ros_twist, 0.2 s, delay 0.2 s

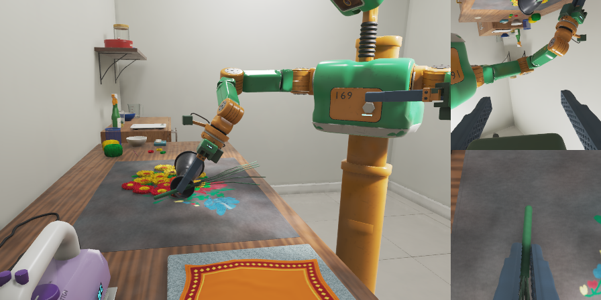R 474 -322 90, 42 -36 -83, -75 -65 -9, 9. L 365 109 328, -28 -96 -7, 96 -28 1, 80. Camera 1048 221 355, -80 -57 -21, -58 81 1

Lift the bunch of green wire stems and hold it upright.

right_twist: {linear: {x: -0.030, y: 0.074, z: 0.052}, angular: {x: 0.61, y: 0.17, z: -0.27}}
right_gripper: {position: 0.000}
left_twist: {linear: {x: 0.004, y: -0.027, z: 0.005}, angular: {x: 0.11, y: 0.15, z: 0.04}}
left_gripper: {position: 0.071}
